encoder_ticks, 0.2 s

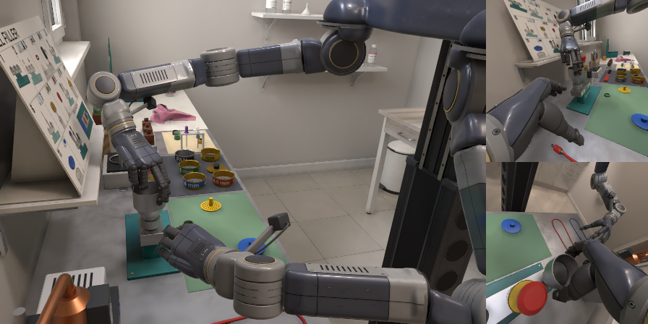R joints 23 79 -86 39 115 -96 -109, 550 -155 207, 0 0 -100, -57 82 0, 79, tips 15 0 124, 24 94 125, 7 94 125, -10 40 66, -22 39 60. L joints 60 38 -84 83 105 -52 -44, 471 46 175, -13 -66 -74, -67 61 -42, 96, tips 15 12 123, 21 -106 124, 4 -106 125, -13 -107 122, -28 -104 102. Torso joints 648. Base. Camera 582 624 619, -28 -87 -40, -96 29 5
2310,2942,1067,2496,3354,961,809,79,15,0,124,24,94,125,7,94,125,-10,40,66,-22,39,60,2729,2480,1088,2990,3238,1456,1552,96,15,12,123,21,-106,124,4,-106,125,-13,-107,122,-28,-104,102,648,0,0,2048

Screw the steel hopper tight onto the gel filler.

2311,2942,1066,2499,3354,963,811,71,15,5,124,24,89,125,7,89,125,-10,40,66,-21,39,60,2729,2480,1088,2991,3238,1456,1552,96,15,12,123,21,-106,124,4,-106,125,-12,-107,122,-28,-104,102,648,0,0,2048
